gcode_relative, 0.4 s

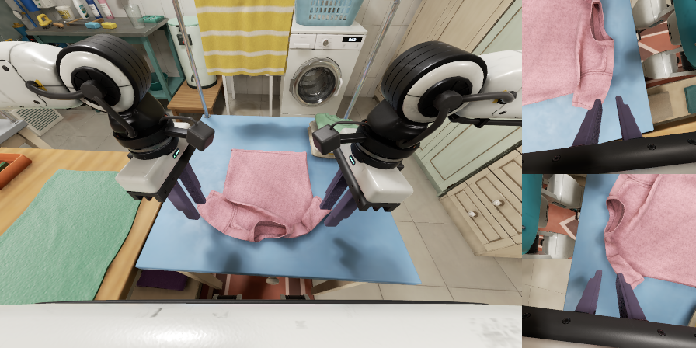R 305 -143 890, -7 8 -99, 100 3 -7, 28. L 319 140 891, -7 -6 -100, -99 13 6, 27. Base. Head 0 52. Camera 145 0 1228, 61 0 -79, 0 -100 0

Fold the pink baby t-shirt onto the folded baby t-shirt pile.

T1 G91 G1 X31.0 Y-13.2 Z13.4 A-3.6 B-2.9 C-7.0 S27.9
T2 G91 G1 X31.2 Y11.2 Z13.0 A2.9 B-3.2 C8.1 S30.4
